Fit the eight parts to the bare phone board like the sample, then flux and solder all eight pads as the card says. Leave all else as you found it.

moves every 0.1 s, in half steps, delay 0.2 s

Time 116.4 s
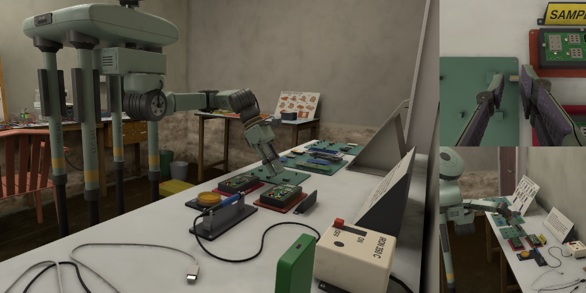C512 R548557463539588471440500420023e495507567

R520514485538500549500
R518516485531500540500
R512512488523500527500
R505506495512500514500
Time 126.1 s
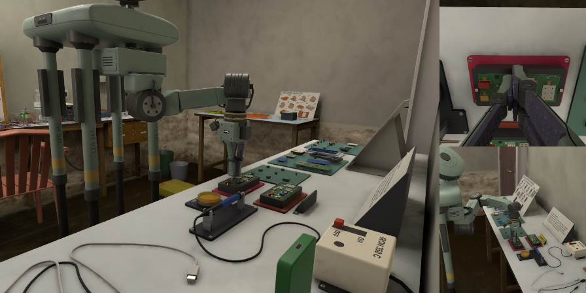C512 R512557453500600500560500580000e515504543

R502514500
R502524500
R502528498
R502534498
R502538498
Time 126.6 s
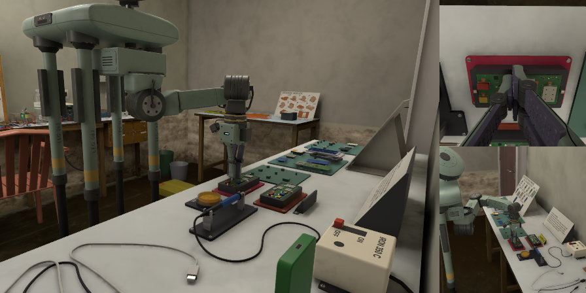C512 R512558453500600500560500580000e515505543

hold
R502530498
R500522500
R500512500
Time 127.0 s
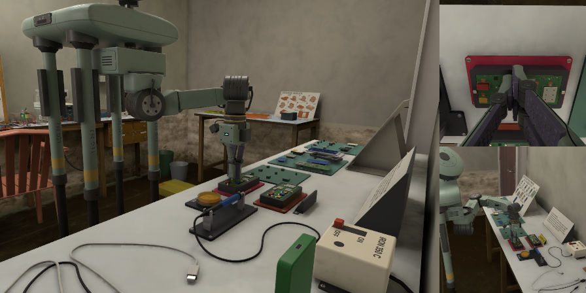C512 R512559453501600500560500580000e515505543

R500504500
R500502500
hold
hold
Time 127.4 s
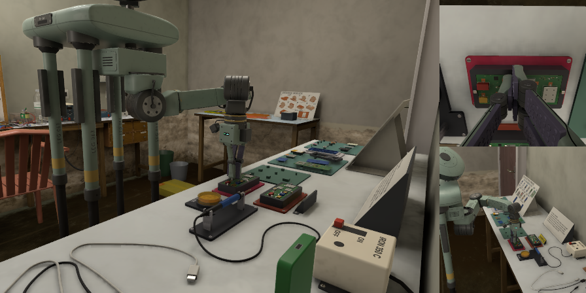C512 R512559453500600500560500580000e515505543

R500500500500500500510
R500494500
R500484500500490500500
R500470498500478500500
R500446498500460502500
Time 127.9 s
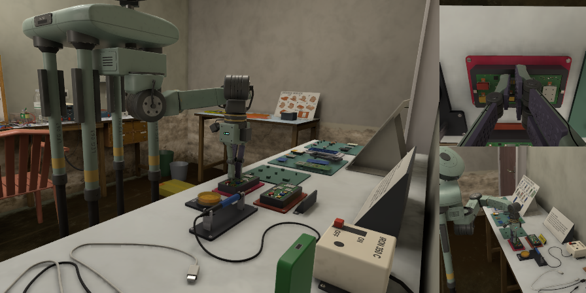C512 R512558453500600500560500580011e515505543

R503430493500442502500
R509428480503428506500
R515440465504420510500
R524458446500414514500
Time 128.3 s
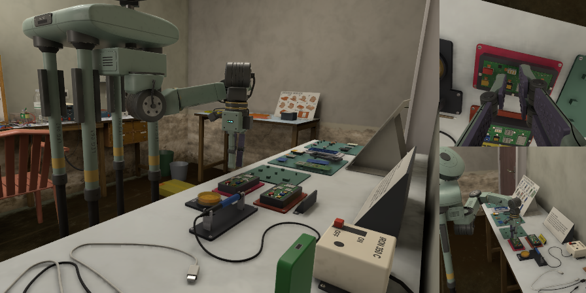C512 R513546452499600500530500595016e515495541

R528476435499416516500
R531486428495414519500
R533492426493416517500
R535492426488416516500
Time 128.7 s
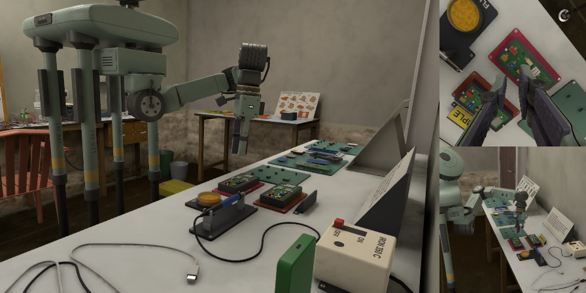C512 R517538442490599498477500597016e517488533

R532492424486418514500
R534494422484416513500
R536494421481414509500e498480486
R537492425479416505500e494476491
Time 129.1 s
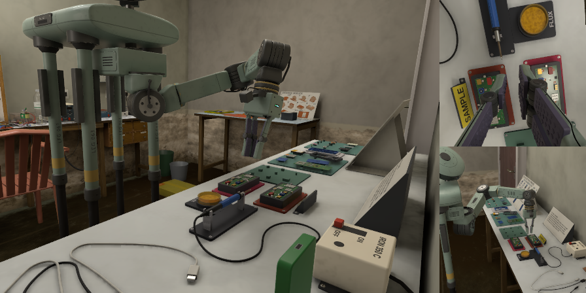C512 R525536425483597481421499562016e520486525

R537490425478416503500e502494488
R537492425478416502500e505498481
R536492421477414498500e507498470
R536492423479414493500e511502456
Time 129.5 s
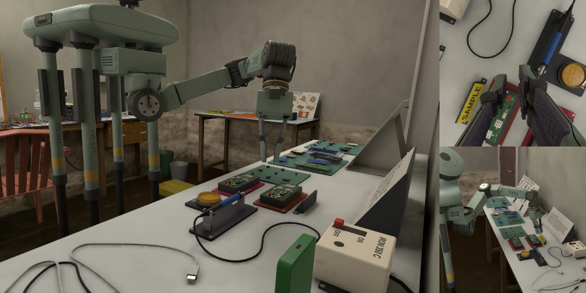C512 R532535411495593463401500514016e519483522

R537492425480416491500e516510439
R537492429482420489500e514502425
R534490434484426486500e511500415
R524492450488442488500e508506424
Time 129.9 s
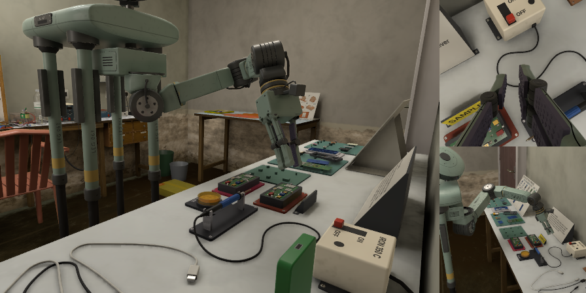C512 R540533396522587456411500455016e522484513

R517496467492460491500e503506445
R510498484495480495500
hold
R500500500500500498500
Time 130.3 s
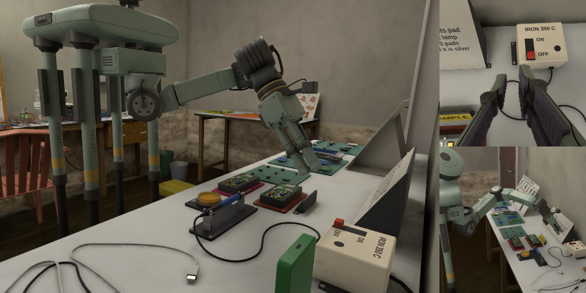C512 R546531384547581464439500421016e524484496

hold
hold
hold
R501506494508500509484
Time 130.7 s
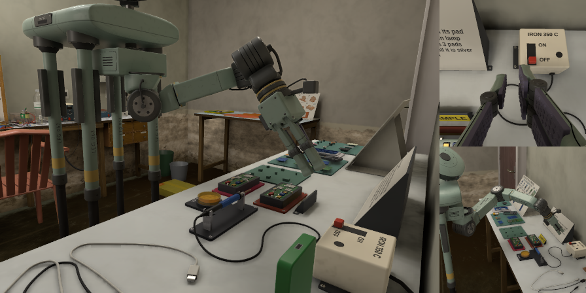C512 R546531384548580464440500420016e524484496

R499514484515500520500
R500524472525500532500
R498530464533500541500
R498540462536500545500
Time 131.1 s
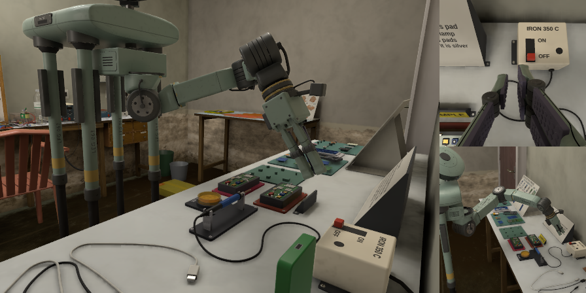C512 R546534381537589472440500420006e524486488

R497548466533500541500
R498546478521500527500
R500536490510500513500
R502520498
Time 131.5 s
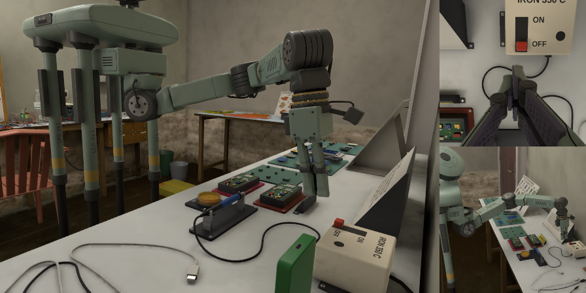C512 R546542374511599492440500420000e522491470

hold
hold
hold
R504512497
